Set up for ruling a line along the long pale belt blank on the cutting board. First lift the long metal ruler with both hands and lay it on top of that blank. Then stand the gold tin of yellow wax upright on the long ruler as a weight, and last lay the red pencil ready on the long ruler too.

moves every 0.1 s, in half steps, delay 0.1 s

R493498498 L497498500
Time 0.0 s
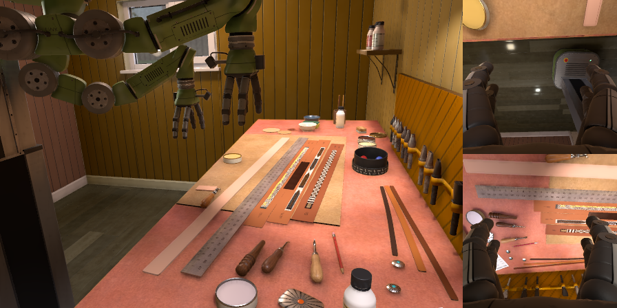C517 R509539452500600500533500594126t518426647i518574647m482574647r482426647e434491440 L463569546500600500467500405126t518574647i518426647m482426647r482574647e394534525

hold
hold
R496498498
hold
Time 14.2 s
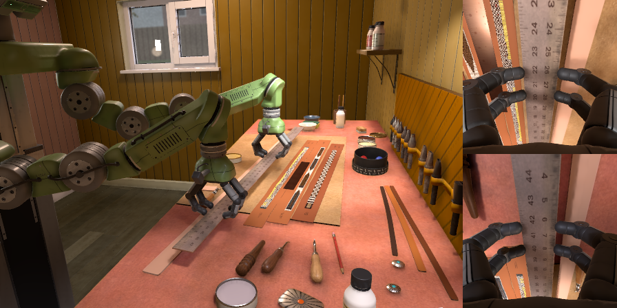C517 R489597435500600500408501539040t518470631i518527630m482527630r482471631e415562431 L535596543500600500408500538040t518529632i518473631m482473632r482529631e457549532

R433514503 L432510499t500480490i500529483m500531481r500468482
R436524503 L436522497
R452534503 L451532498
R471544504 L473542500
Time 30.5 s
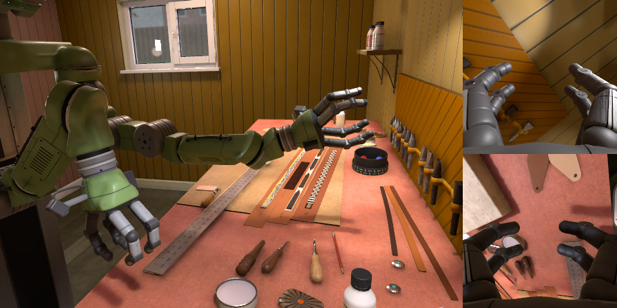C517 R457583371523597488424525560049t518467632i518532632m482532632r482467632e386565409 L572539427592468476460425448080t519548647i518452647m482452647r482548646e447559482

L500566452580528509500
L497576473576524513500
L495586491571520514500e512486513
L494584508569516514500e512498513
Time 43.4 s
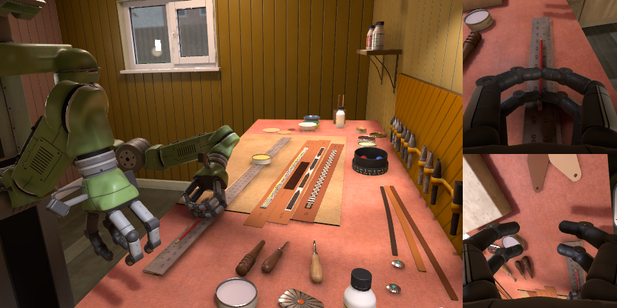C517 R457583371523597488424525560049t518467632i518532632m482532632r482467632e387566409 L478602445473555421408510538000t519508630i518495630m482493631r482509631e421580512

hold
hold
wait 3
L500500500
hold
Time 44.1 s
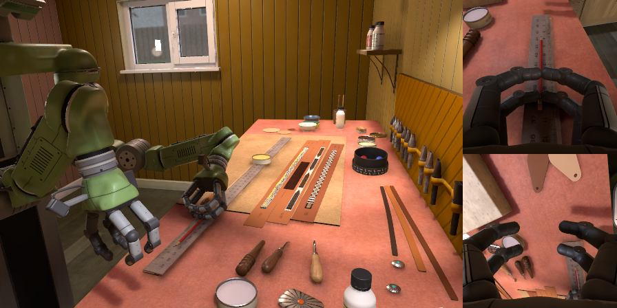C517 R457583371523597488424525560049t518467632i518532632m482532632r482467632e387566409 L478603446474556421408510538000t519508630i518495630m482493631r482509631e421580512

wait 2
Lt500501499i500500499m500503498r500497498
Lt500508501i500492500m500494499r500504499
Lt500515502i500483500m500485499r500513499
Lt500515501i500481501m500483500r500516500
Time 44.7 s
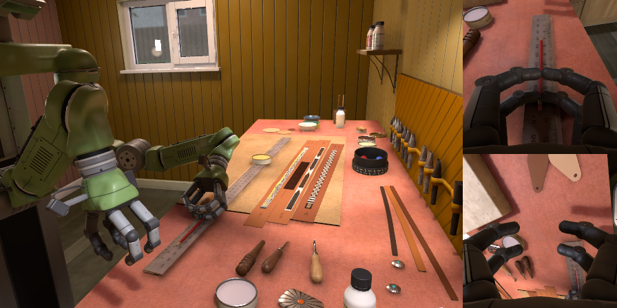C517 R457582371523597488424525560049t518467632i518532632m482532632r482467632e387566409 L479603445474556421408510538001t519510630i518493630m482492630r482510630e421580512

hold
Li500494500
Lr500502500
Lm500499500
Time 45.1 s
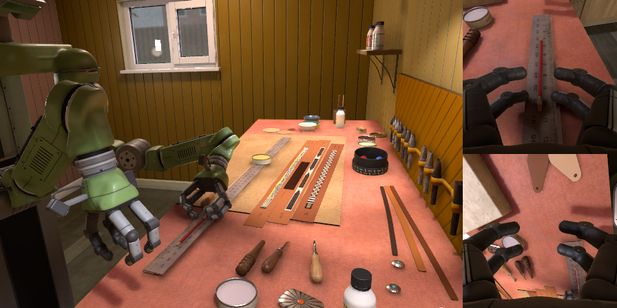C517 R457583371523597488424525560049t518467632i518532632m482532632r482467632e387566409 L479603445474556421408510538034t519525631i518475631m482476630r482525631e421580512

hold
hold
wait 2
L499494501
L499488501
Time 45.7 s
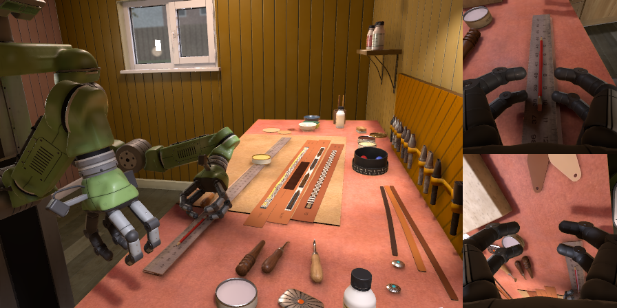C517 R457583371523597488424525560049t518467632i518532632m482532632r482467632e387566409 L479603445474556421408510538034t519525631i518475631m482475630r482525631e421580512

L499478501
L497470500
L497458500
L499442501
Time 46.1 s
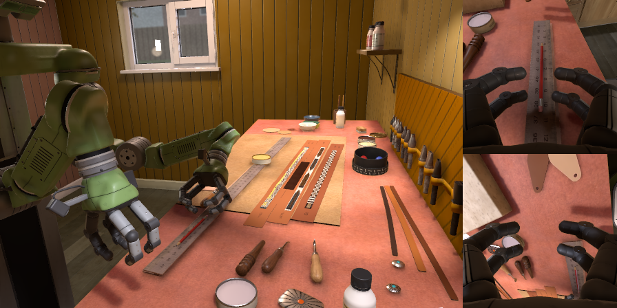C517 R457582371523597488424525560049t518467632i518532632m482532632r482467632e387566409 L479598445474556421408510538034t519525631i518475631m482475630r482525631e421579512

L499436501
L497438500
L497450500
L499466501e510490499
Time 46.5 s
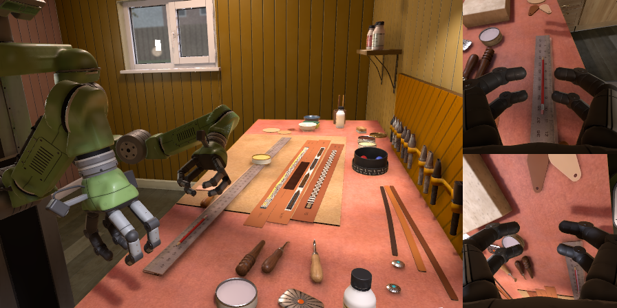C517 R457582371523597488424525560049t518467632i518532632m482532632r482467632e387566409 L479584445474556421408511538034t519525631i518475631m482475630r482525631e423571512

L499482501e507500499
Le506502500
hold
hold
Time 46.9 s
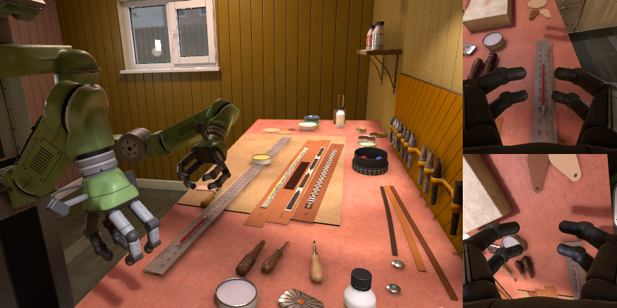C517 R457583371523597488424525560049t518467632i518532632m482532632r482467632e387566409 L479582445474556421408510538034t519525631i518475631m482475630r482525631e424571512

hold
hold
hold
hold
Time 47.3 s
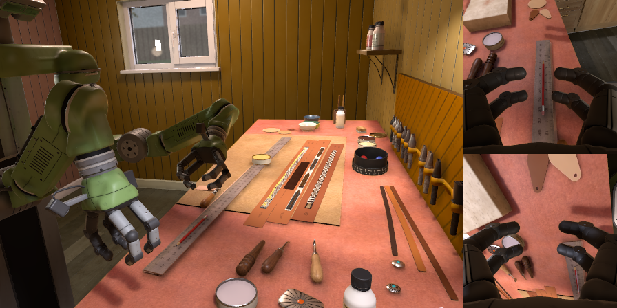C517 R457582371523597488424525560049t518467632i518532632m482532632r482467632e387566409 L479582445474556421408510538034t519525631i518475631m482475630r482525631e424571512

hold
hold
hold
hold
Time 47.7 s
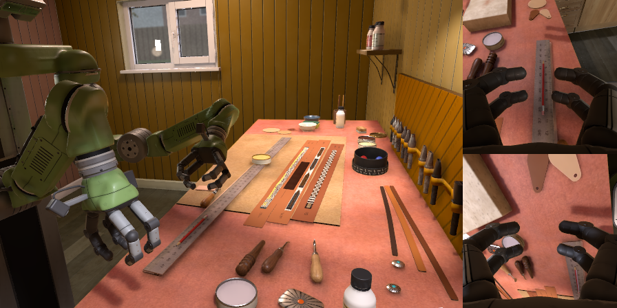C517 R457583371523597488424525560049t518467632i518532632m482532632r482467632e387566409 L479582445474556421408510538034t519525631i518475631m482475630r482525631e424571512

done
